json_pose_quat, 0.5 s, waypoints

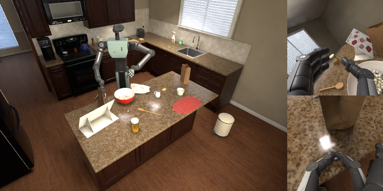R 744 -173 935, 60 8 -79, 22 -97 7, 0, tips 0 -7 146, 23 97 133, 0 5 148, -23 95 136. L 717 193 1273, 98 -21 0, -16 -75 -64, 29, tips 0 24 144, 23 -23 146, 0 -22 146, -23 -22 146. Base. Camera 2543 367 2303, -81 1 -59, 1 100 0
{"right": {"position": [0.744, -0.173, 0.935], "rotation": [0.002, -0.940, -0.116, -0.320], "gripper": 0.000, "thumb": [0.000, -0.007, 0.146], "index": [0.023, 0.097, 0.133], "middle": [0.000, 0.005, 0.148], "ring": [-0.023, 0.095, 0.136]}, "left": {"position": [0.717, 0.193, 1.273], "rotation": [0.167, -0.637, 0.309, -0.686], "gripper": 0.029, "thumb": [0.000, 0.024, 0.144], "index": [0.023, -0.023, 0.146], "middle": [0.000, -0.022, 0.146], "ring": [-0.023, -0.022, 0.146]}, "base": [0.000, 0.000, 0.000]}

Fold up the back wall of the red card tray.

{"right": {"position": [0.734, -0.175, 0.964], "rotation": [0.002, -0.940, -0.117, -0.321], "thumb": [0.000, 0.000, 0.143], "index": [0.023, 0.089, 0.140], "middle": [0.000, -0.007, 0.143], "ring": [-0.023, 0.092, 0.138]}, "left": {"position": [0.716, 0.193, 1.273], "rotation": [0.167, -0.637, 0.310, -0.686]}}
